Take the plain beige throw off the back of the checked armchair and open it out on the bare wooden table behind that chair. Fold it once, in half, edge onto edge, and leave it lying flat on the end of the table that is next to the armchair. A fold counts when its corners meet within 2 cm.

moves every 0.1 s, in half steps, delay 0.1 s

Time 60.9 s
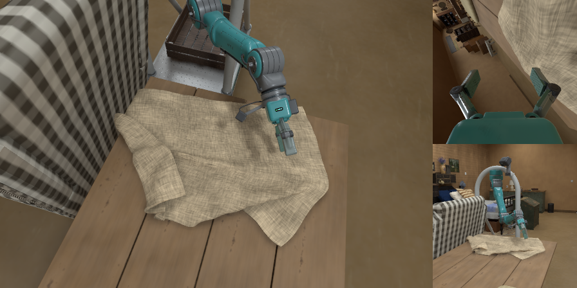C563 R549630316527544414524583550096

R457480517519536439500
R457482515518536441500
R459480515516536441500
R459480517516536441500
R457482517516536441500
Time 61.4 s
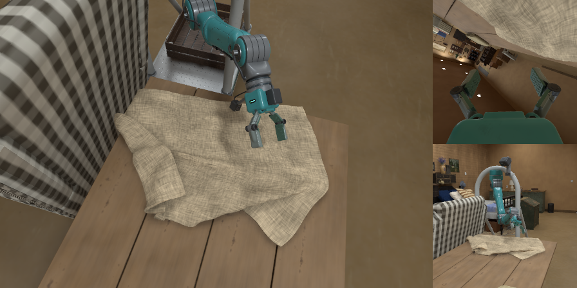C563 R537625320522545413579544543096

R457482515516536441500
R459484515516538441500
R459484517516538441500
R457484517514538441500
R457484515514538441500
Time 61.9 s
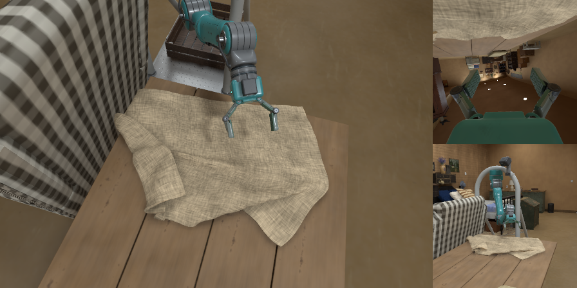C563 R527622324518547413598493517096

R459484515514538441500
R459486517512538443500
R457486517512538443500
R459486517512540441500
R459486515512540441500
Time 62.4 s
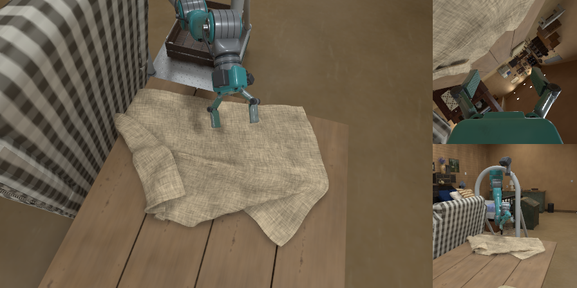C563 R514618328513549414574437475096

R457486515512540443500
R457486517510542443500
R459488517510542443500
R459490515510542443500
R459488515508542444500
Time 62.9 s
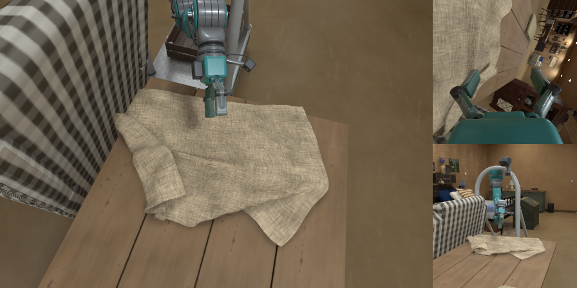C563 R502615332508553415515415449096

R457488517508542444500
R457490517508544444500
R459490517508544444500
R459490517508544444500
R459490517506544444500
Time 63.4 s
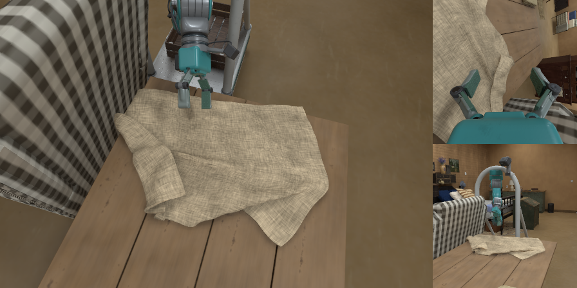C563 R491613336503556417450429450096

R459490515506546444500
R459492515506546446500
R463492515506542450500
R475494510504526468500
hold
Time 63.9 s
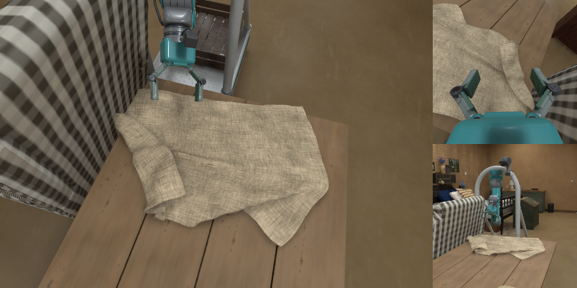C563 R480611340499560420407470478096

hold
hold
R500500494500482524486
R501502486502464548472
R501502484502458556500
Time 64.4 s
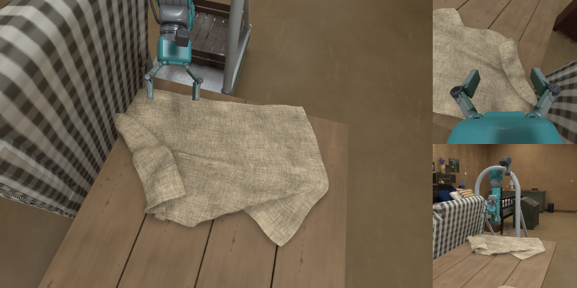C563 R478611340499561421406472480096

R499504484502456558464
R499504482502456558500
R499504482504456556500
R499504484504456556500
R499504484504456556500
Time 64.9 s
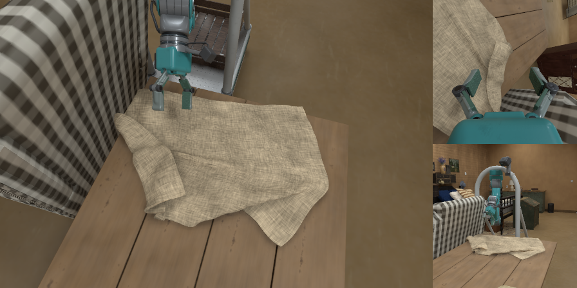C563 R479613334498563422454430445087

R499504484504456556500
R499506482504456556500
R499506482504456554500
R499506484504456554500
R499506484506454555500
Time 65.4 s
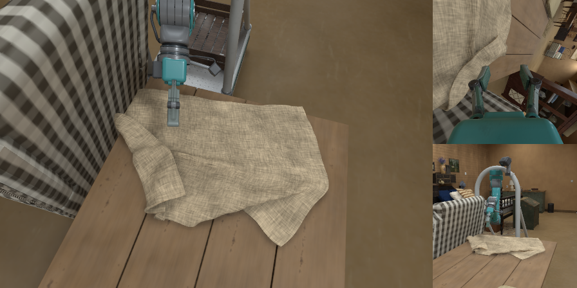C563 R478616329496564423521426437060

R501508484506454557500
R499508484506454555500
R499508484506454555500
R499508482506454555500
R501508484506454555500
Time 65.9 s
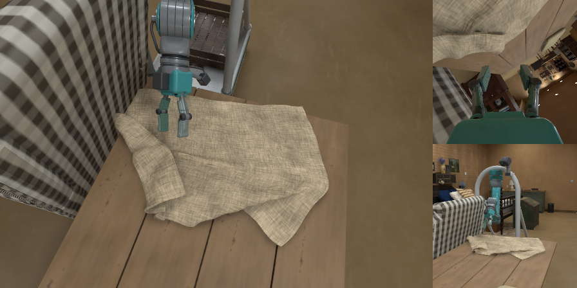C563 R478619324495566425578456456060

R499510484506452553500
R499510484508452553500
R499510484508452553500
R501510484508452553500
R499510484508452553500
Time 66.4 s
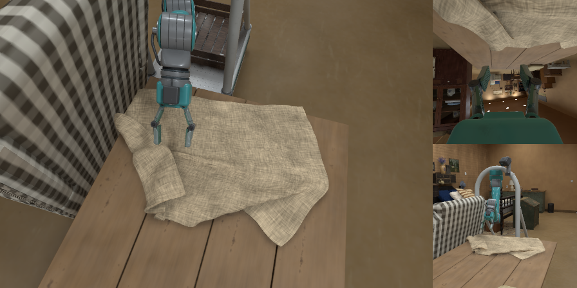C563 R478622319494569428600505497060

R499510484508452553500
R499512482508452551500
R499514484508450551500
R499512484510450551500
R499510484510450549500
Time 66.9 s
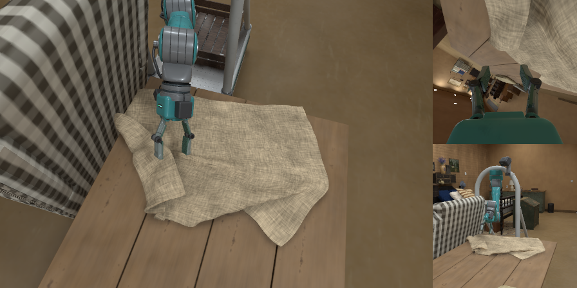C563 R478627313492571430576549542060

R499512484510450549500
R499516484510448549500
R501514484513448547500
R499514484513448547500
R499514484513448547500
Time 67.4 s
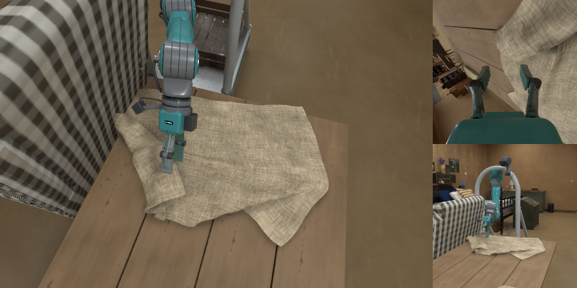C563 R478631308491575435519566573060

R499514484513446547500
R499516484515446545500
R499516484515446543500
R499516486517446541500
R499516486517444541500
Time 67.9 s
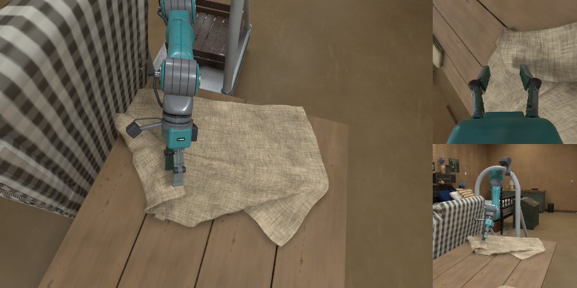C563 R478636303490580440454549574060

R499516486519444540500
R499516484519444540500
R499514484521444540500
R501514488519448536500
R500506494512468521500
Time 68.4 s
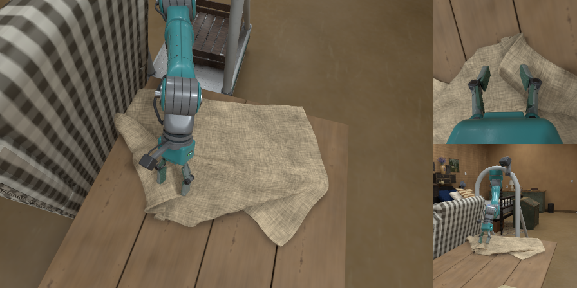C563 R478642298487586450410511542060

hold
R500496502500498500500
hold
R498498502
R500500502
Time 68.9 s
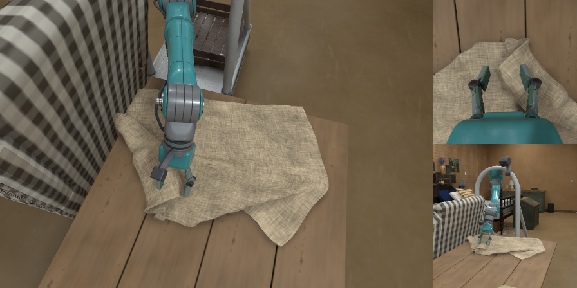C563 R478643297486587453404500528060

R512516495
R523534490
R517534491
R506526498500500500493
R502514502
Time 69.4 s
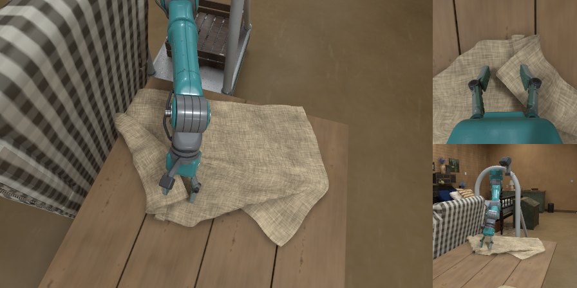C563 R481650295486587453404500528060

R500506502498500500484
R496506504
R492502505500500498475
R491500507
R491502507500500498490
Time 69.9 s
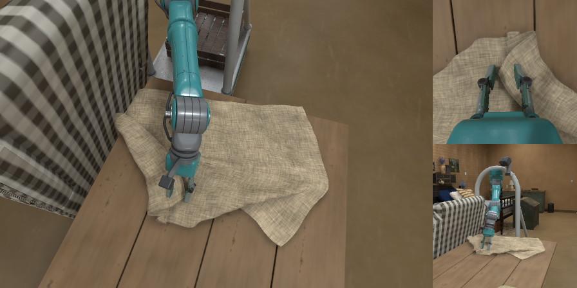C563 R480651295486587453404500529036

R489502507
R491502509500500498490
R489502509
R489502507500500500490
R489500507
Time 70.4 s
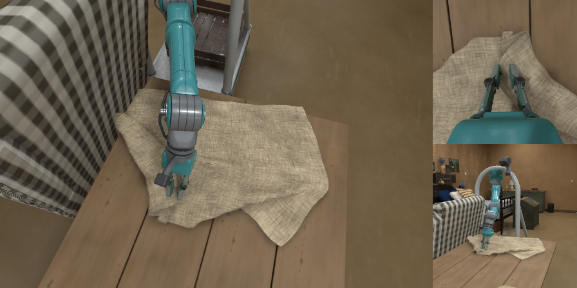C563 R478651296486587453404500528016

R489500507500500498495
R489500507
R491500507
R492500505
R492500505
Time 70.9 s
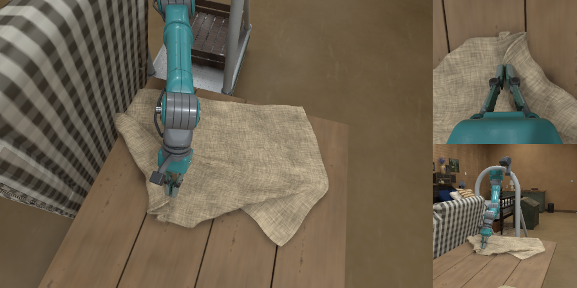C563 R476650297486587453404500528004

hold
hold
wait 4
R482472497486504501500
R467444490472508504500
R457430485466510503500
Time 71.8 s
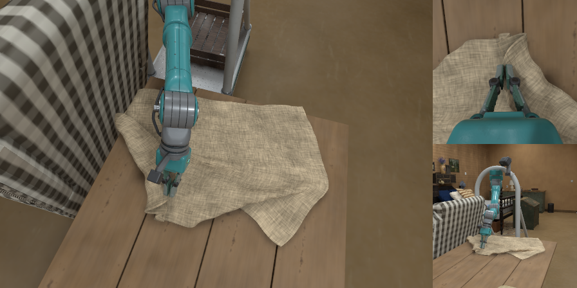C563 R474648297485585449404501530004

R453426482466512503500
R443428482466514505500
R437434481467514508500
R429452483471516510500
R423476484477518510500
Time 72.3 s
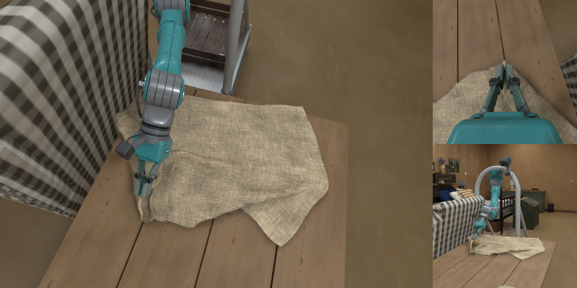C563 R460631291475565428408507539004

R427506487483516511500
R432530491491514511500
R442548498497512510500
R454552499502508506500
R466556501506504504500
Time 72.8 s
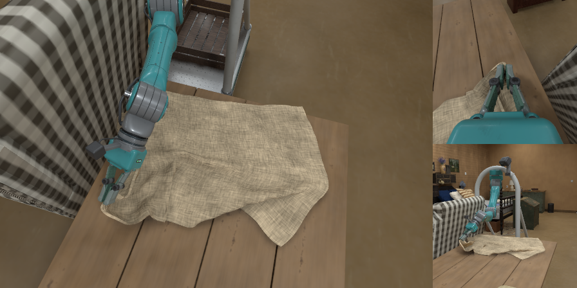C563 R441634288459553426414504550004

R474548504506502502500
R486528503
hold
hold
hold
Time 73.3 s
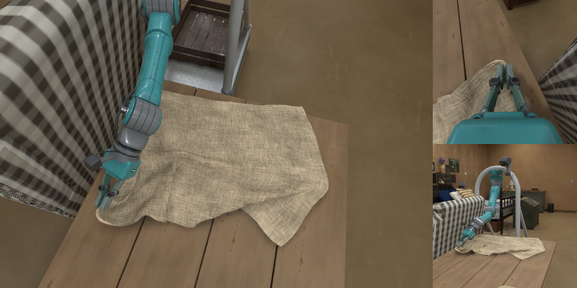C563 R436645287457554428415501552004

hold
R500492502
R496468504500506504500
R490444505498514506500
R490434505496518504500
R485436509498518504500
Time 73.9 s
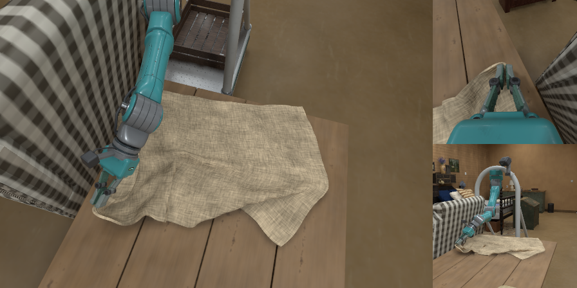C563 R435641288453553429416499555004

R481436511500520504500
R475438514504524502500
R473442518506524500500
R470448520506524498500
R466468520504526500500
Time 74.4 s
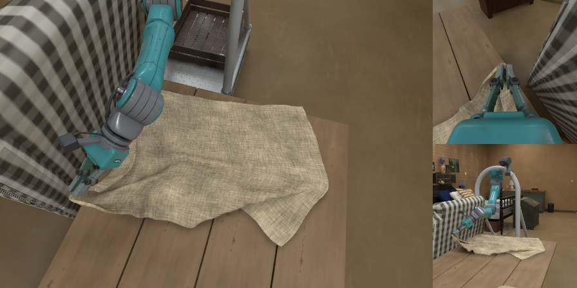C563 R429623291438552441430497571004

R464486519502524502500
R464510521502522502500
R466526522500520504500
R475538518498514506500
R485542511493506508500
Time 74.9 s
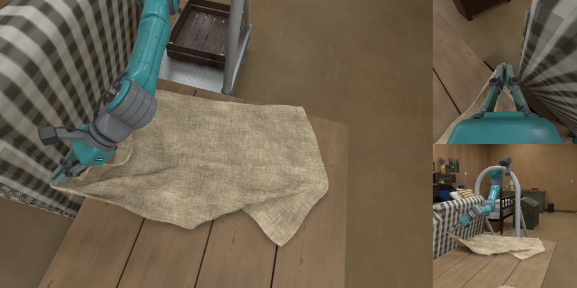C563 R420622296427552457446494584004

R500544504489496507500
R510546499489486509500
R516546495487482509500
R519546493489480507500
R523536492494480506500
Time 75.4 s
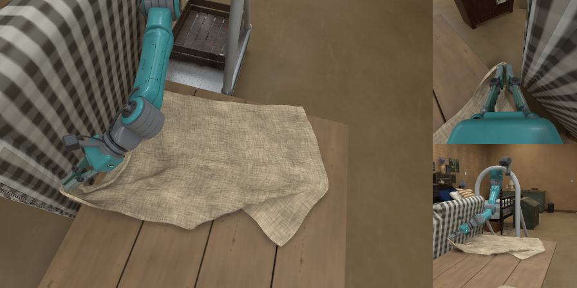C563 R420635296426543448442497581004

R525528486498478504500
R529520482504476500500
R532516480508476499500
R534512478508476499500
R532512480506476498500
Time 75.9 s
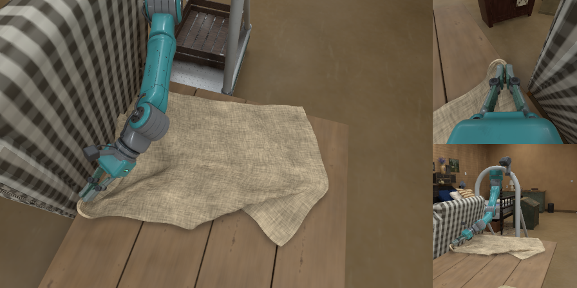C563 R428643291437542434427496568004

R521508490
R506500498502494500500
R500496502500498500500
hold
hold
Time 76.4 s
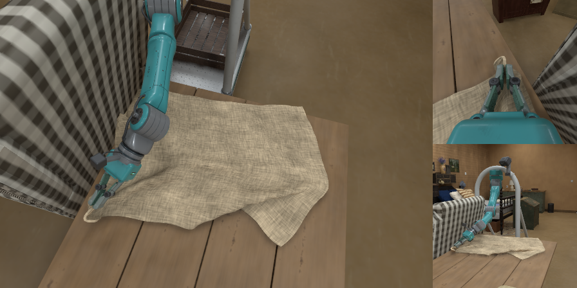C563 R432646288445544429419494559004

R502464502500500496500
R504434502503502490500
R502420500503504490500
R500422500503504490500
R500424504501506492500
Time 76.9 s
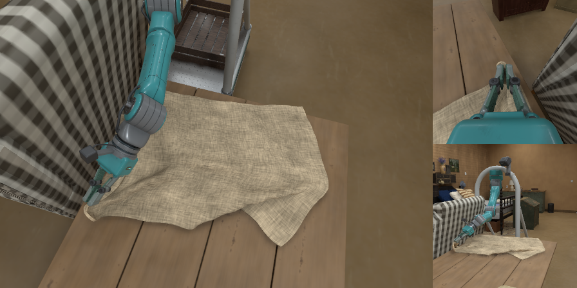C563 R433635288446548431420497560004

R496424506500510496500
R493424508502512498500
R489432511502512498500
R483458515500514498500
R474488520500516500500
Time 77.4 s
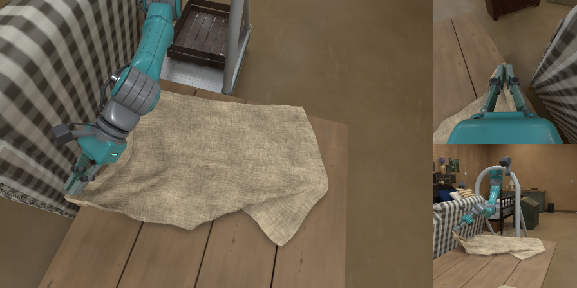C563 R431615289443551436425500567004

R466518524500518502500
R462540525498520502500
R462550525498518502500
R464550525498516502500
R470550522498512504500
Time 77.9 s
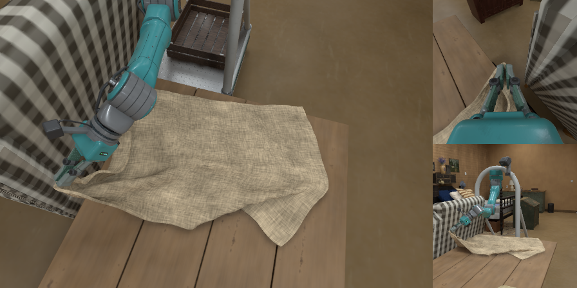C563 R422622295433550446437500578004

R477552518498510504500
R479552518498508504500
R479550518498506506500
R483548515496506504500
R487546511496504504500
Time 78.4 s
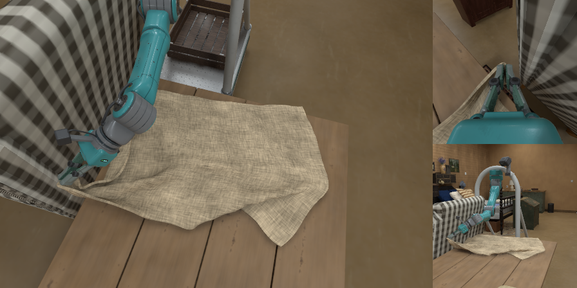C563 R416635299427547451444500583004

R493544508
R496540506
R498520502
R500504502
hold
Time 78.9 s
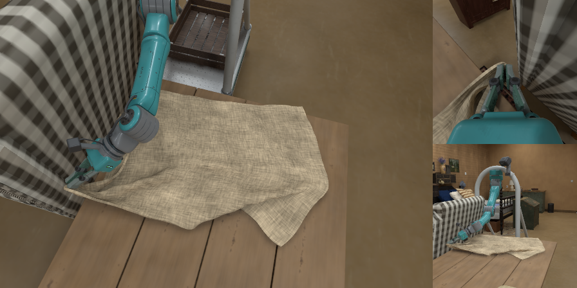C563 R413648301424544452446500584004

hold
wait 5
R500496502500500502512
R500494502500500502528
R502494502
R502494502498502500540
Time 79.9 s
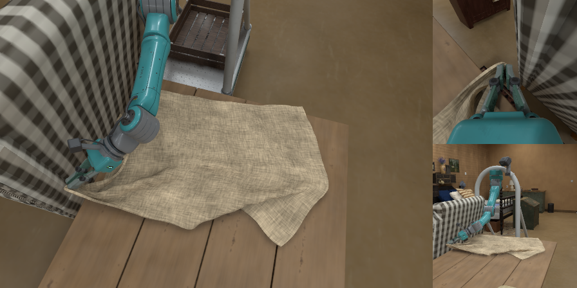C563 R414647301424544452446499584004

R504490502498502500540
R508482505500500500533
R516468505500502502500
R523460508500502502509
R535456517500500498500
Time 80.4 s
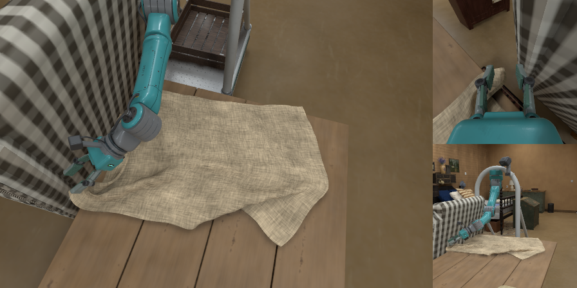C563 R416644301424543452447500585044

R546460529502496494511
R557464540505490490500
R566472551507484488500
R574474556509478487500
R574476556511474487500
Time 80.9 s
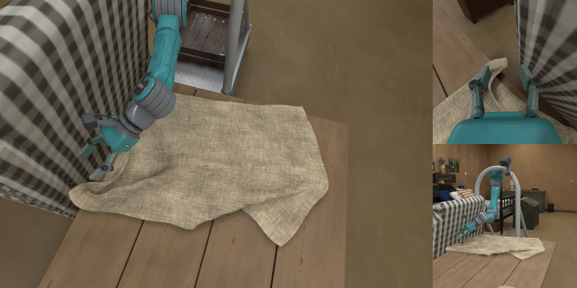C563 R430634310430550448441501581060

R574476556513470487500
R576476558513466487500
R576474558515462489500
R570476553515462493500
R544484533508476495500
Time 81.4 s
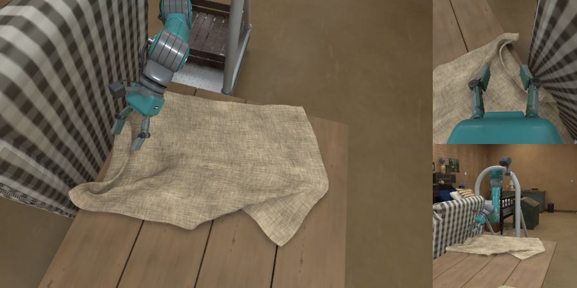C563 R448629323452562438422501562060

hold
hold
hold
hold
hold
R497514490502510500486
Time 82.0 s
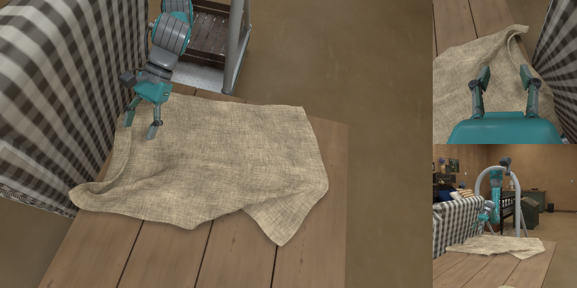C563 R456626329463567436414500551060

R494528477502518500472
R492534473500520498500
R490532475500522498460
R492532475502522498462
R492532475502520498466
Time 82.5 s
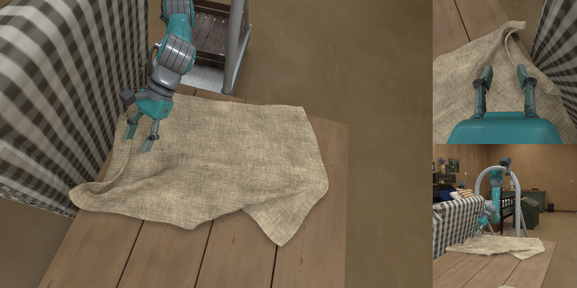C563 R454634323454568443422500563041

R492532475502520500500
R492532475500522500495
R489532483498522500500
R484532493498524502500
R480532497498526502500
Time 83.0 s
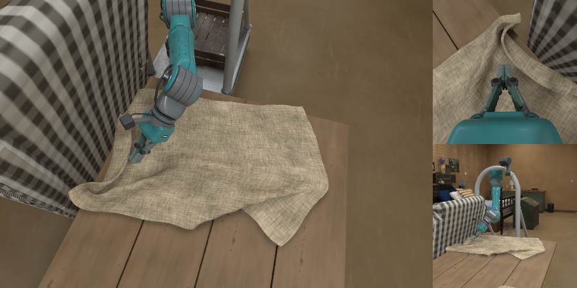C563 R452644316444569454437500578000

R480530501498524504500
R486516503498514502500
hold
hold
hold
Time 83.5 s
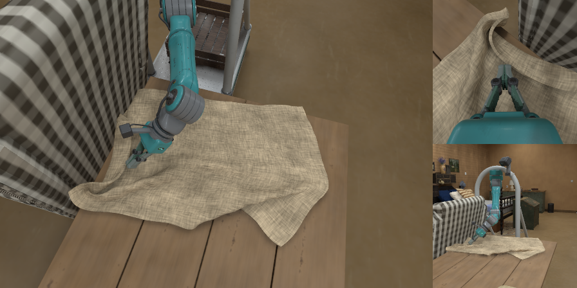C563 R448650316435567463451500587000

R480498503
R462498503
R454498505
R454496505
R454496505
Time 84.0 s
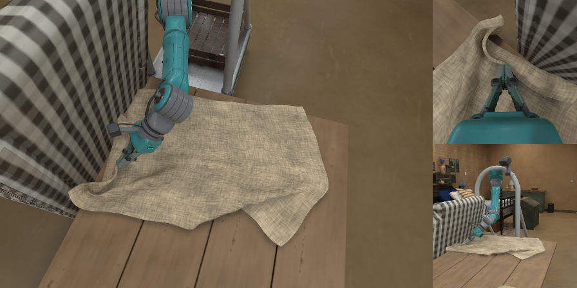C563 R440650316436567463450500587000

R454498505500502502500
R453502507502506506500
R453498507501510510500
R453498509499516514500
R455494509499518516500
